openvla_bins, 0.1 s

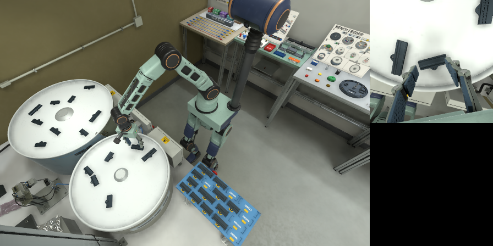R -297 124 1077, 4 57 82, -98 -14 14, 65. Base. Camera 1011, -3 -57 -82

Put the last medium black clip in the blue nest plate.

128 128 128 128 128 128 121 128 128 128
